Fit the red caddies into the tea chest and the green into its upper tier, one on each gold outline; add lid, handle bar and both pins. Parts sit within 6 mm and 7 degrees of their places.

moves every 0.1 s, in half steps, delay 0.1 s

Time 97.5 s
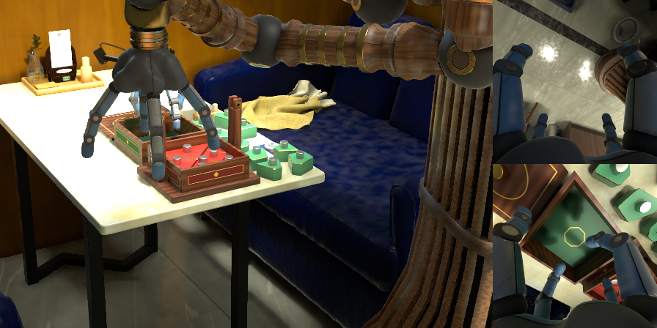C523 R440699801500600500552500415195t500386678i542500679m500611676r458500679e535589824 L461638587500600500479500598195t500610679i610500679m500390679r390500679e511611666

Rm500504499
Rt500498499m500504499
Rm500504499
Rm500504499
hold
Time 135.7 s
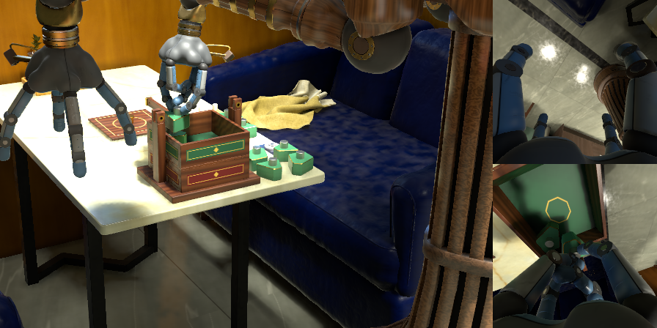C523 R459674743486597478447474419000t500512659i519500679m500476613r483499678e554597819 L425638586500600500464500593195t500610679i610500679m500390679r390500679e468579680

hold
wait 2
R504498502
hold
hold
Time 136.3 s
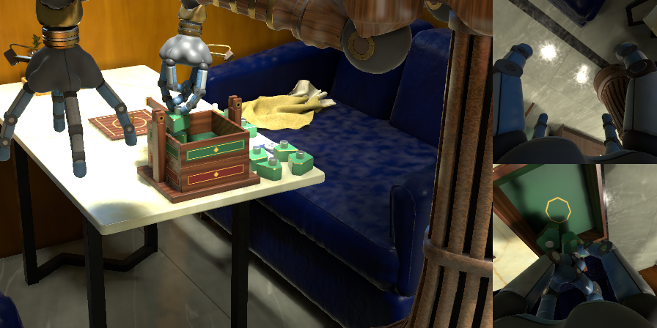C523 R459674743486597478447474419000t500513658i519500679m500476613r483499678e554598819 L425638586500600500464500593195t500610679i610500679m500390679r390500679e468579680

hold
R502502501495498497500
R502508501491494496500
R502524501
R502538501
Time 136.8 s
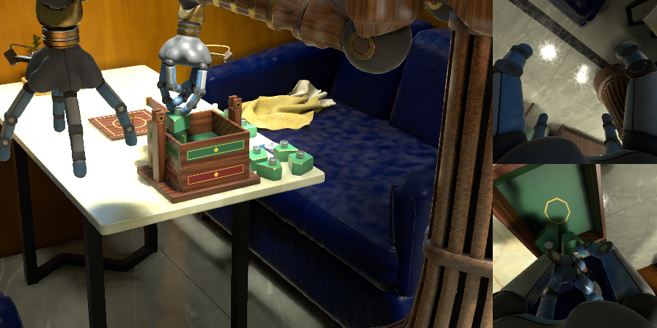C523 R459676743488596474448472419000t500513659i519500679m500475613r483499678e554602819 L425638586500600500464500593195t500610679i610500679m500390679r390500679e468579680

R503544499e496524496
R503546499
R497542501
R495536502
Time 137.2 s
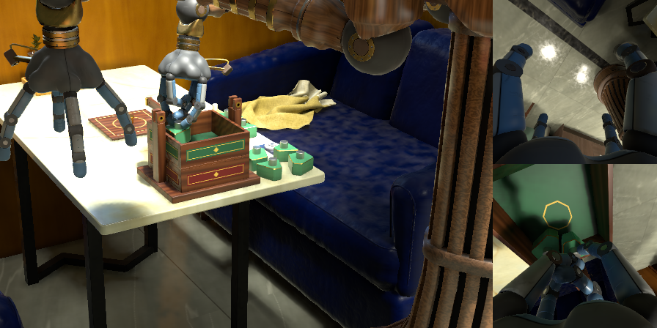C523 R459686743488596474448472419000t500512659i519500679m500476613r483499678e554607818 L425638586500600500464500593195t500610679i610500679m500390679r390500679e468579680

R495524502
R496514503
hold
R503500499
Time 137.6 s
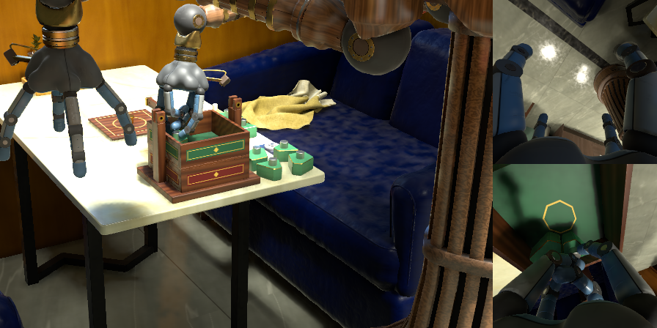C523 R457691743488596474448472419000t500513659i519500679m500476613r483499678e553610817 L425638586500600500464500593195t500610679i610500679m500390679r390500679e468579680

hold
hold
Rt500501500i506500500r494500500
hold
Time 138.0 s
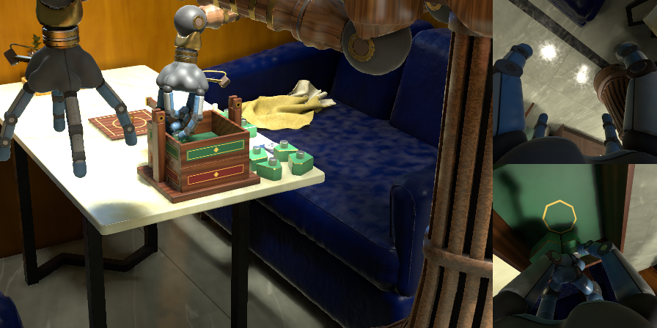C523 R457691743488596474448472419000t500513658i519500679m500475613r482499678e553610817 L425638586500600500464500593195t500610679i610500679m500390679r390500679e468579680

Rt500500501i507500500r493500500
Rt500500501r493500500
Ri501500501r497500501
Rt500503496
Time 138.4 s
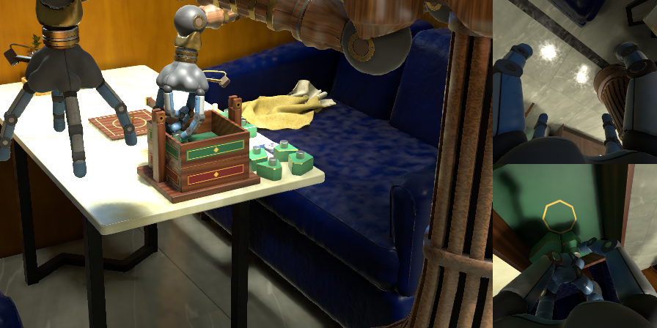C523 R457691743488596474448472419000t500511662i526500678m500476613r475499677e553610817 L425638586500600500464500593195t500610679i610500679m500390679r390500679e468579680

Rt500503496i498500500r501500501
hold
Rt500502497
Rt500502497
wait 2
R502490501
R504478502t500501500e496488498
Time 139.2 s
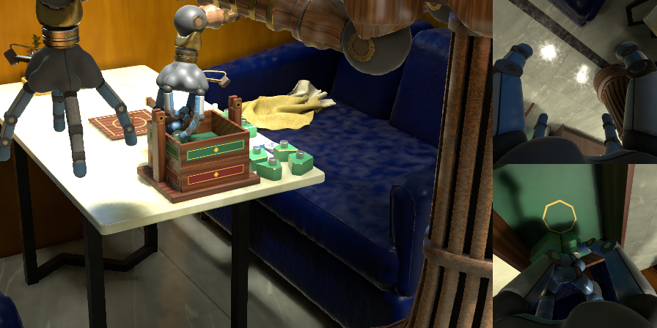C523 R457691743488596474448472419000t500513657i525500679m500475613r475499678e553610817 L425638586500600500464500593195t500610679i610500679m500390679r390500679e468579680

R513450506500498500500e507472508
R528420516499496502500t500501501e522464520
R556402536496490503500t500500501e557458544
R582400554494486504500t500500501e584462555
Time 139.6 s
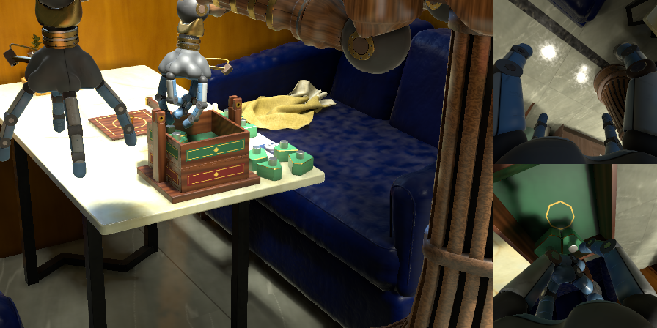C523 R461678745488596473451471418000t500513658i525500679m500475613r475499678e560601823 L425638586500600500464500593195t500610679i610500679m500390679r390500679e468579680

R600422568493482505500t500500501e608482562
R609448574491480505500t500501500e618498559
R613480574490480502500t500503496e623524550
R610496575492480503500t500503496e627536541
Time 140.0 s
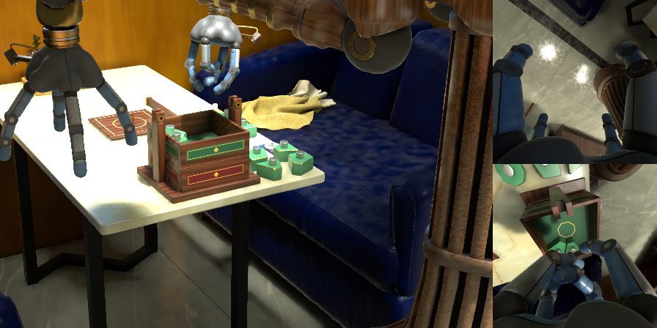C523 R481664758487594468462466414000t500511661i525500679m500475613r475499678e580598834 L425638586500600500464500593195t500610679i610500679m500390679r390500679e468579680

R606520570492480503500t500503496e624546530
R597546561492482503500t500502497e607550517
R570576544493486501500e575560506
R542598528496492500500e542566496
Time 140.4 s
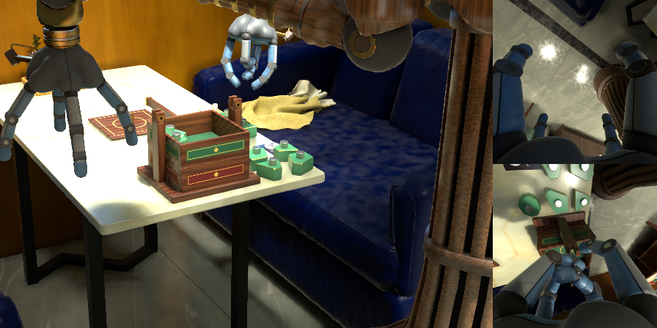C523 R506670775488591460476459412000t500513657i525500679m500475613r475499678e613610841 L425638586500600500464500593195t500610679i610500679m500390679r390500679e468579680

R521614512e516568490
R507616504501498498500t500501500e499562488
R501604498e490552488
R502586496t500501500
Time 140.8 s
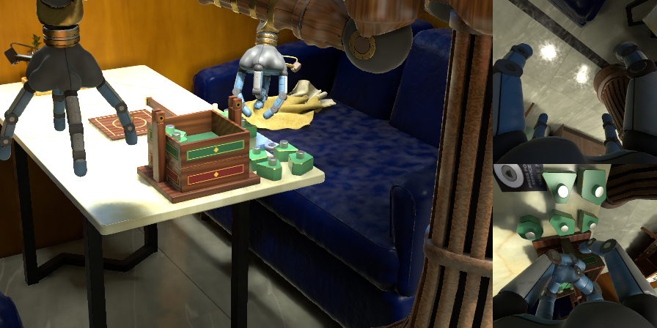C523 R509692777490590458479457412000t500513656i525500679m500475613r475499678e616621839 L425638586500600499464501593195t500610679i610500679m500390679r390500679e468579680

R503554499t500500501
R503526499
R501508498t500500501
Rt500500502
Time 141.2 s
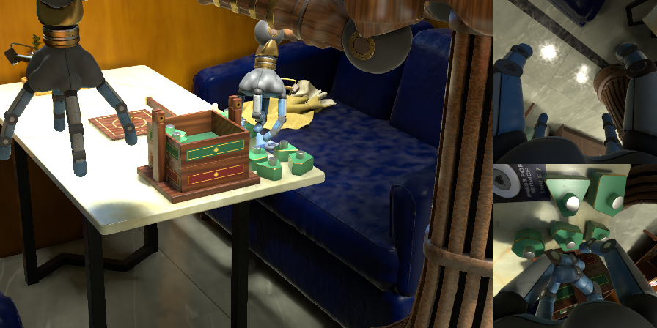C523 R510706777491590458479457412000t500513658i525500679m500475613r475499678e615629837 L425638586500600499464501593195t500610679i610500679m500390679r390500679e468579680

Rt500501500
Rt500503496
Rt500503496
Rt500503496
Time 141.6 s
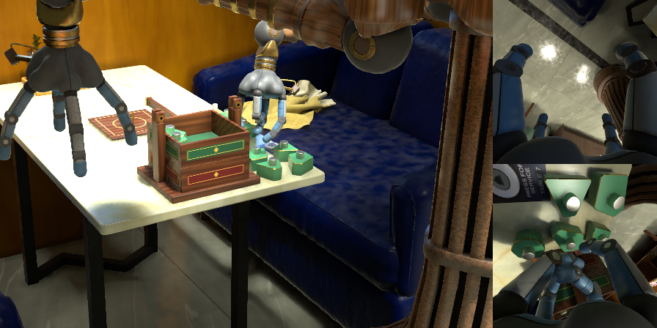C523 R509706777490591459479457412000t500512659i525500679m500475613r475499678e615629837 L425638586500600499464501593195t500610679i610500679m500390679r390500679e468579680

hold
R501498498
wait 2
R501504498
R501512498t500501500
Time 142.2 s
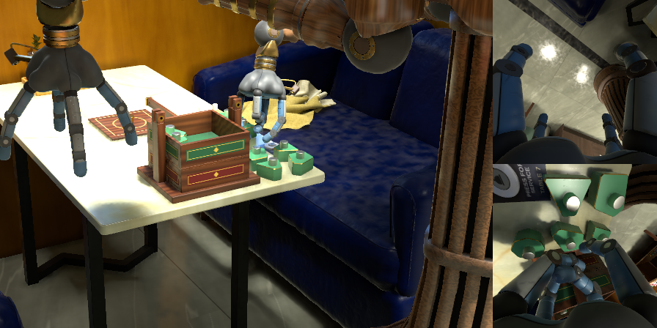C523 R509706777490591459479458412000t500513657i525500679m500475613r475499678e615629837 L425638586500600499464501593195t500610679i610500679m500390679r390500679e468579680

R501526498
R501534498t500500501
R502528496502502501500t500500501e495508497
R502516496t500500501e495506497
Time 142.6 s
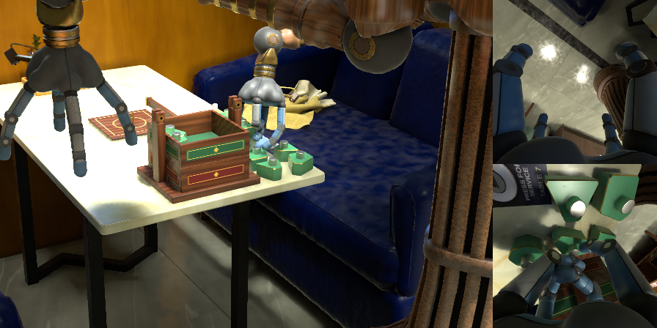C523 R509713777490591459479458412000t500513658i525500679m500475613r475499678e615632836 L425638586500600499464501593195t500610679i610500679m500390679r390500679e468579680

R503504499t500500501e496504498
R503500499t500501500
Rt500503496
Rt500503496
Rt500503496i493500500r507501500
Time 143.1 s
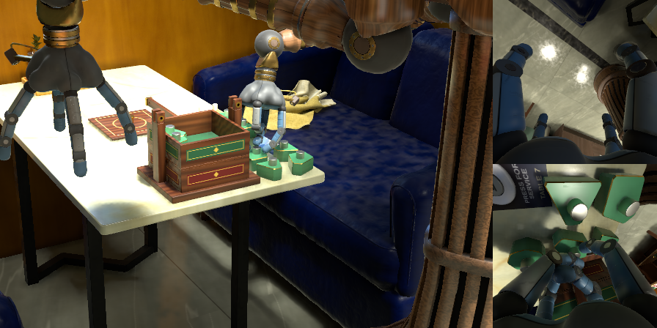C523 R509714777490591459478458412000t500512659i525500679m500475613r475499678e615632836 L425638586500600499464501593195t500610679i610500679m500390679r390500679e468579680

Ri491500498r508501499
Rt500502498i490500497r509500498
Ri488500494r511500495
Rt500501499i487500493r512500494
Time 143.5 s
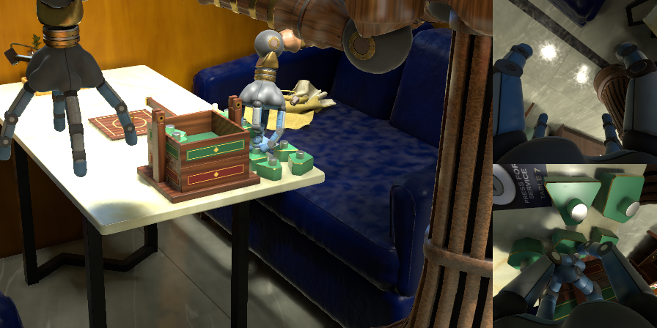C523 R509714777490591459478458412000t500513657i519500678m500475613r481500678e615632836 L425638586500600499464501593195t500610679i610500679m500390679r390500679e468579680

hold
Rt500501500
hold
Rt500500501
Rt500500501
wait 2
R501492498
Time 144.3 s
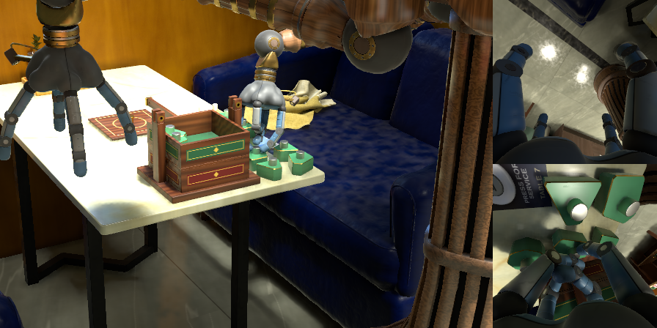C523 R509714777490591459478458412000t500512659i518500678m500475613r481500678e615632836 L425638586500600499464501593195t500610679i610500679m500390679r390500679e468579680

R501480498
R501454498
R503428499
R502404501e494450513
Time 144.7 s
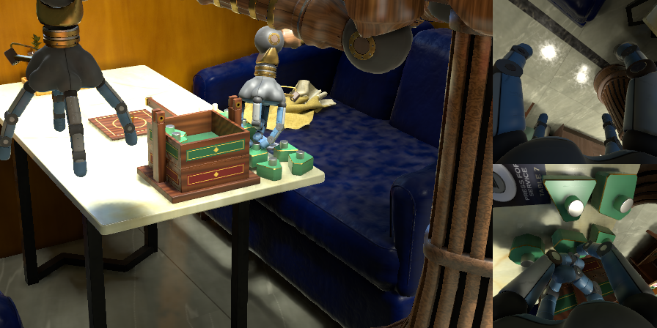C523 R509709777490591459478458412000t500511660i518500678m500475613r481500678e615630837 L425638586500600499464501593195t500610679i610500679m500390679r390500679e468579680

R501392498e491440513
R501388498e490442511
R499386497e491446509
R496386496498498499500e485442508
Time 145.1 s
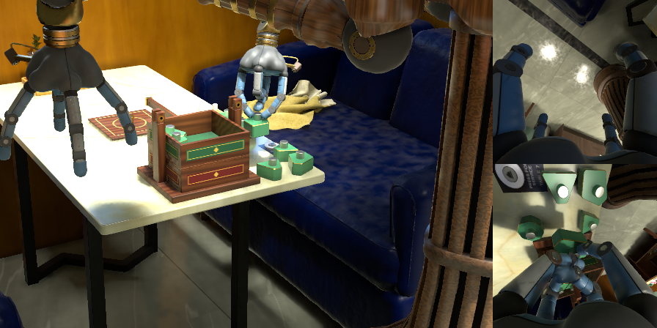C523 R509683777489591460478459412000t500512659i518500678m500475613r481500678e615614840 L425638586500600499464501593195t500610679i610500679m500390679r390500679e468579680

R490388488e473442505
R474388471e455444500
R457390452e431442495
R437404433e404444486 Le500506500
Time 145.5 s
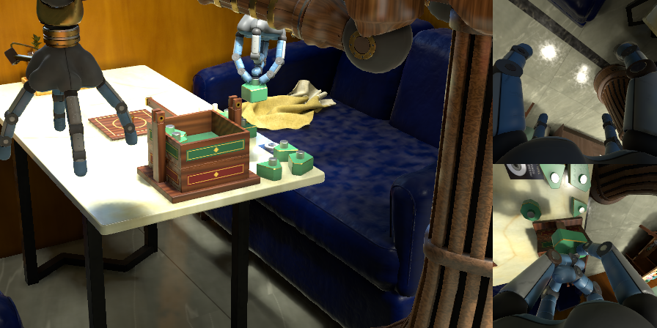C523 R506660774490591460479458412000t500512659i518500678m500475613r481500678e610604841 L425638586500600499464501593195t500610679i610500679m500390679r390500679e468578680

R425430421e389460476
R421482416e390484470
R423538417e396516466
R423580417e401542462 Le500502500
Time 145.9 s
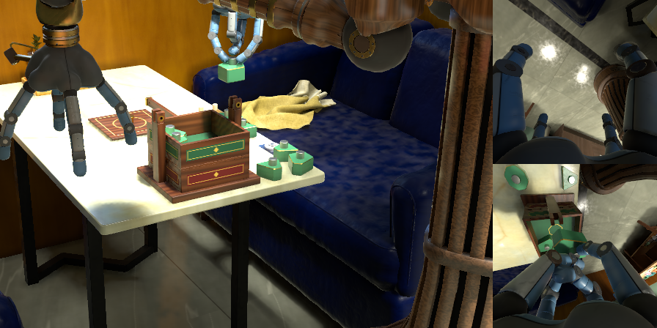C523 R490647758491591460479459412000t500511659i518500678m500475613r481500678e588594836 L425638586500600499464501593195t500610679i610500679m500390679r390500679e468579680

R425600421e407550458
R434598430e419556456
R446580442e436548462
R468552462
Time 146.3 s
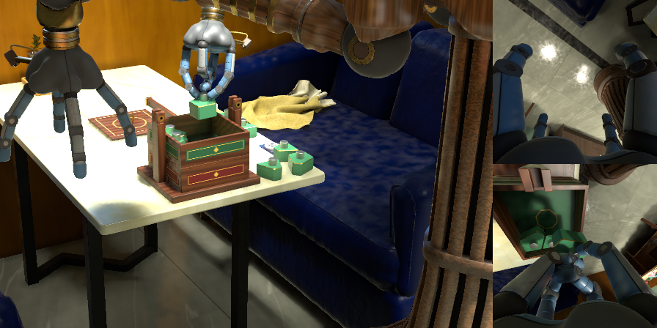C523 R471668739491591459479458412000t500512659i518500678m500475613r481500678e563605825 L424638586500600499464501593195t500610679i610500679m500390679r390500679e468578680

R487530482
R497508496
hold
hold
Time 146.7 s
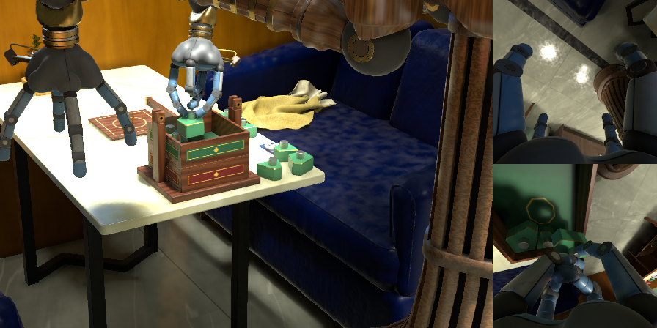C523 R468674735491591459479458412000t500512659i518500678m500475613r481500678e561607823 L425638586500600500464500593195t500610679i610500679m500390679r390500679e468579680

hold
hold
hold
hold
R504498502
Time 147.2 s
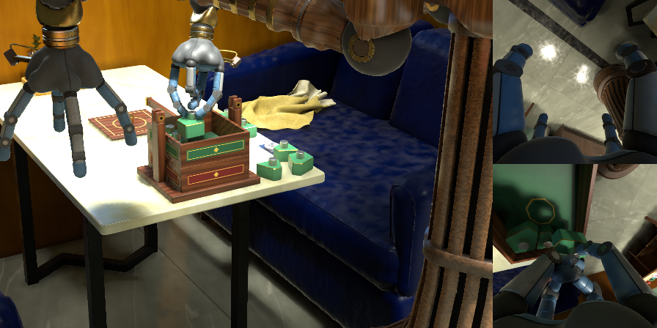C523 R468674735490591459479458412000t500512659i518500678m500475613r481500678e561607823 L425638586500600500464500593195t500610679i610500679m500390679r390500679e468579680

hold
hold
hold
R503502499500502500500
R503508499
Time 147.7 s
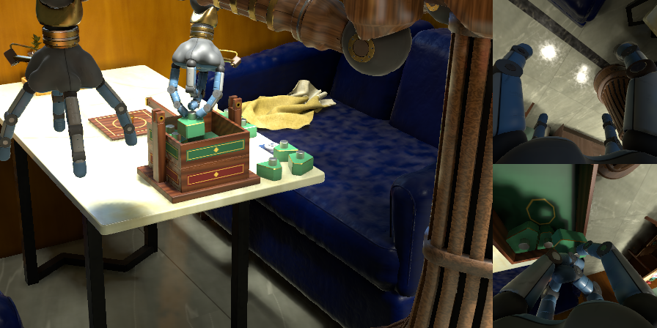C523 R468674735490591459479458412000t500511660i518500678m500475613r481500678e561608824 L425638586500600500464500593195t500610679i610500679m500390679r390500679e468579680

R503522499500502500500
R502536501
R502544501
R501546498e496526494
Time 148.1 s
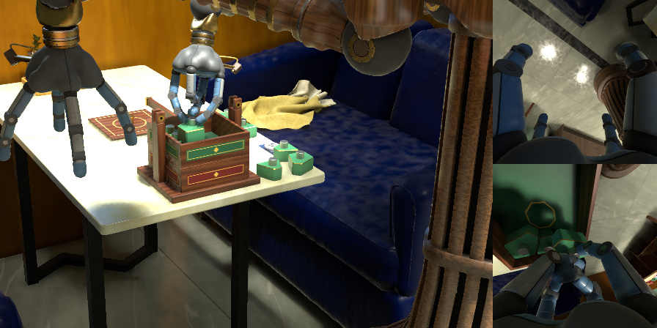C523 R468681735490591459477458412000t500512659i518500678m500475613r481500678e561612823 L425638586500600500464500593195t500610679i610500679m500390679r390500679e468579680

R496542494e491520491
R493534488e485522486
R495524488e485520486
R495516493e489512490
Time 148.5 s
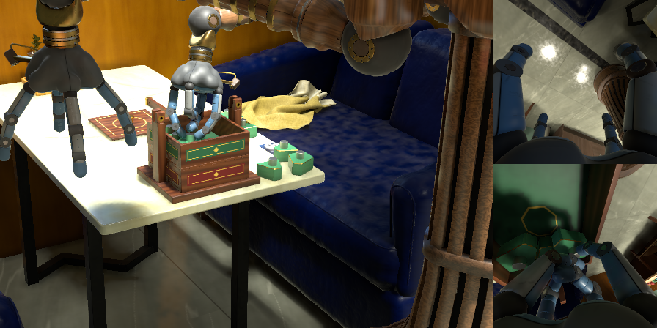C523 R467689734490591459477458412000t500512659i518500678m500475613r481500678e560616822 L425638586500600500464501593195t500610679i610500679m500390679r390500679e468579680

Re492504494
hold
hold
R503498499
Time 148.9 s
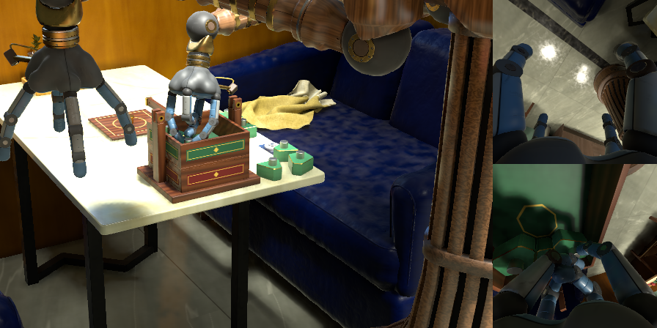C523 R466692733490591459477458412000t500511660i518500678m500475613r481500678e559617821 L425638586500600500464500593195t500610679i610500679m500390679r390500679e468579680

hold
hold
Rt500503496i507500500r496500500
Rr494500500
Rr493500500
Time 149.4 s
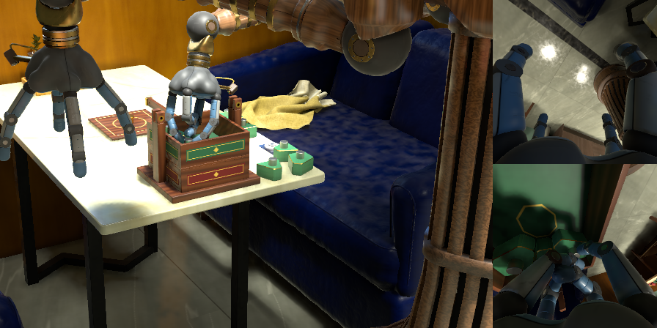C523 R466692733490591459477458412000t500513657i522500677m500475613r479500678e559617821 L425638586500600500464500593195t500610679i610500679m500390679r390500679e468579680

Ri504500501r496500501
Ri502500501r501500500
Rt500501500i501501502r504500501
Ri500501502r505500501
Rt500500501i499501501r502500500
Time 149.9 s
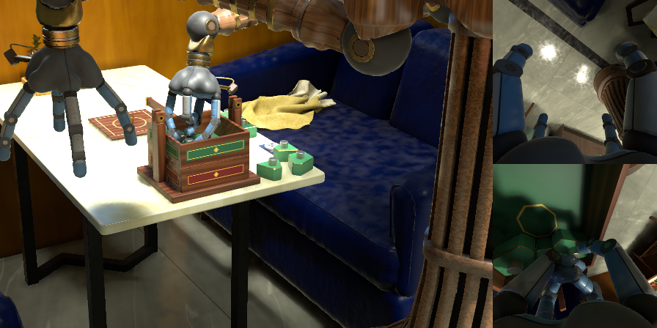C523 R466691733490591459477458412000t500513657i524500678m500475613r477500678e559617821 L425638586500600500464500593195t500610679i610500679m500390679r390500679e468579680

Rt500500501i498501500
Rt500500501i497501499
Rt500500502i499500499
Rt500501500r499500500
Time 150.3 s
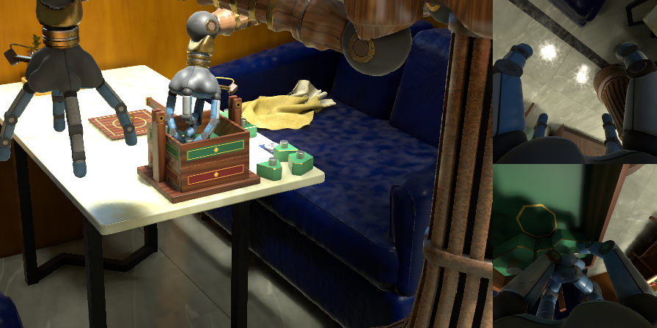C523 R466691733490591459477458412000t500512659i522501679m500475613r479500678e559617821 L425638586500600500464500593195t500610679i610500679m500390679r390500679e468579680

Rt500503496
R502490501t500503496
R504476500t500503496
R519448503504506500500t500502497
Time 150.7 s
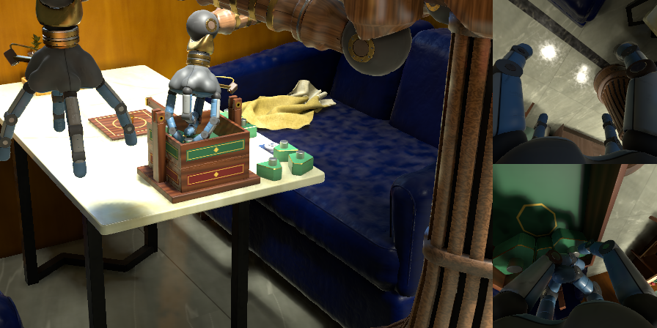C523 R466690733490591459477458412000t500512658i522500678m500475613r478500678e559616821 L425638586500600500464500593195t500610679i610500679m500390679r390500679e468579680

R538424508508514497500i500500501e517444520
R572414518513526495500e536414531
R602420528520538492500
R616446540524546487500t500501500
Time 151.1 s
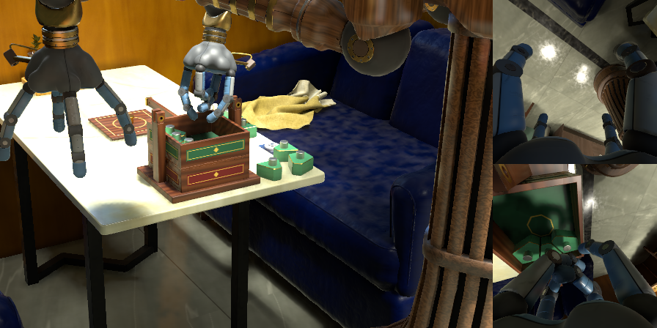C523 R477674736486594469463466414000t500513656i522500679m500475613r478500678e564603826 L425638586500600500464500593195t500610679i610500679m500390679r390500679e468579680

R616476551524550483500e548416519
R606498561524550478500t500501501
R600516569521550475500
R590548580520550474500t500500501e534478512
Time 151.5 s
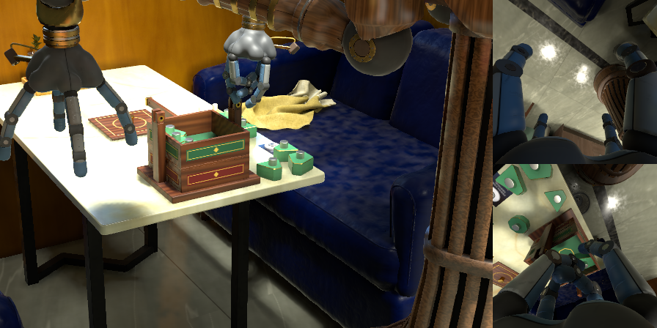C523 R505671750492599494425490434000t500513658i522500679m500475613r478500678e579582832 L425638586500600500464500593195t500610679i610500679m500390679r390500679e468579680

R580578591518552473500t500500501e528502512
R570598602516552472500t500500502e528528516
R563610607512550470500t500501500e522544513
R553604604510546471500t500503496e519548512
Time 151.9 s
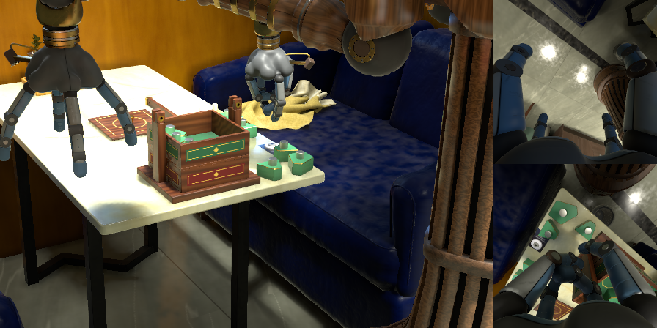C523 R522691773512599504406513468000t500511661i522500679m500476613r478500678e587587835 L425638586500600500464500593195t500610679i610500679m500390679r390500679e468579680

R539588593507538477500t500503496e517548511
R523558563504524487500t500503496e508532506
R513530533504512493500t500502497e500518500
R505510512
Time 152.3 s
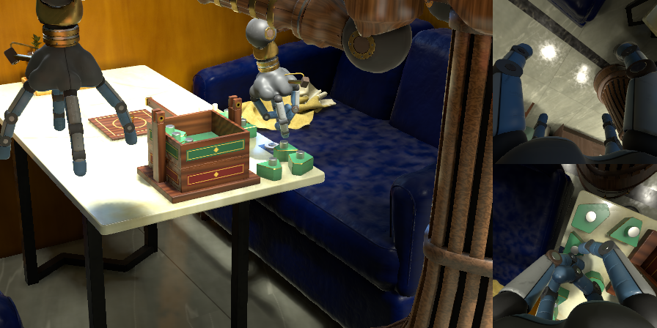C523 R528705788525597502404525489000t500513657i522500679m500476613r478500678e590593837 L425638586500600499464501593195t500610679i610500679m500390679r390500679e468579680

hold
hold
hold
Rt500501500
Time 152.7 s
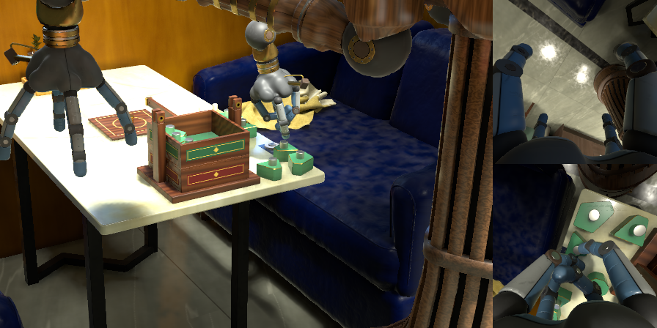C523 R528705788525597503404526489000t500513657i522500679m500475613r478500678e590594837 L425638586500600499464501593195t500610679i610500679m500390679r390500679e468579680

hold
R501500498t500501501
Rt500500501
Rt500500501
R501498498t500500502
Rt500501500
Rt500503496
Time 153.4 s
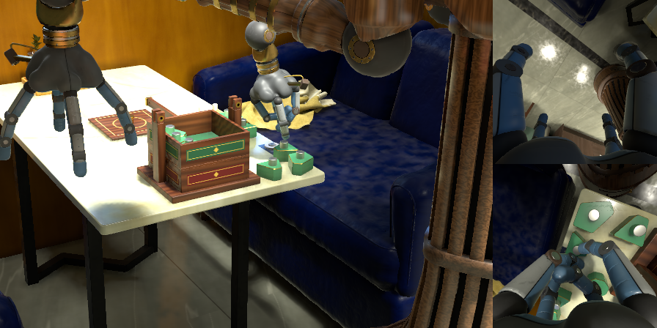C523 R528706788525597503404526489000t500511660i522500679m500475613r478500678e590594837 L425638586500600499464501593195t500610679i610500679m500390679r390500679e468579680

Rt500503496i503500499r497500500
Rt500503496
Rt500502497i502500500
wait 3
Rt500501500
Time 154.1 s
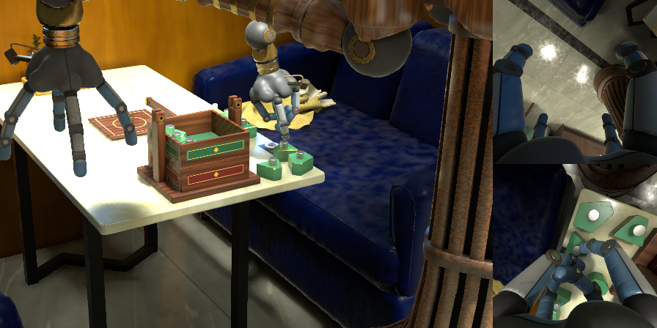C523 R528706788525597503404526489000t500513658i525500679m500475613r475500679e590594837 L425638586500600499464501593195t500610679i610500679m500390679r390500679e468579680

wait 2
Rt500501501
Rt500500501
Rt500500501
Rt500500501
R501502498
R501508498t500503496
R503518499t500503496
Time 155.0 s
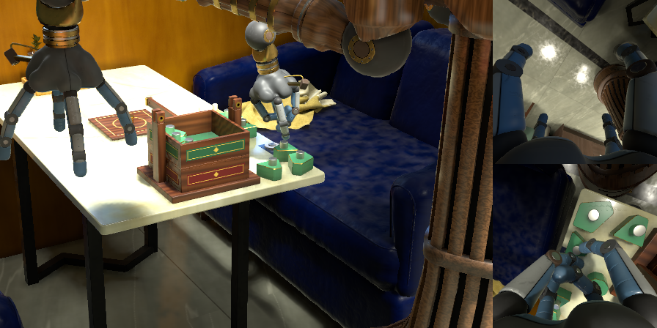C523 R528706788525597503404526489000t500511661i525500679m500475613r475500679e590594837 L425638586500600499464501593195t500610679i610500679m500390679r390500679e468579680

R503530499500502500500t500503496
R503530499t500502497
R503522499
R501510498
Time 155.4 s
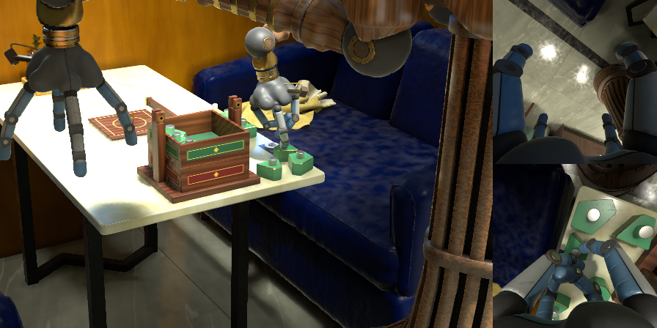C523 R528712788526597503404526490000t500513657i525500679m500475613r475500679e589598837 L425638586500600499464501593195t500610679i610500679m500390679r390500679e468579680

R501502498
Rt500501500
hold
Rt500501501
Ri492500499r507500499
Rt500500501i491500497r509500498
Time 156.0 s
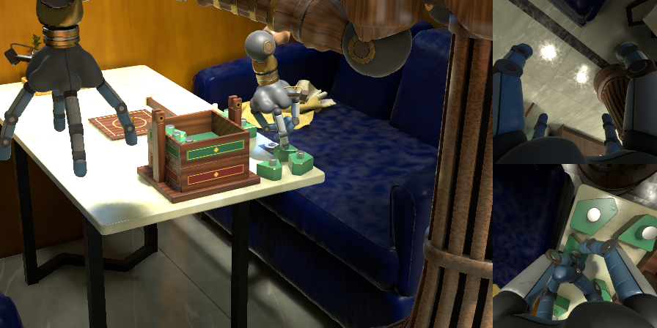C523 R528713788526597503404526490000t500513658i524500679m500475613r476500678e589599837 L425638586500600499464501593195t500610679i610500679m500390679r390500679e468579680

Rt500500501i490500496r509500497
Rt500500502i489500495r510500496
Rt500501500i489499495r511500495
Rt500503496
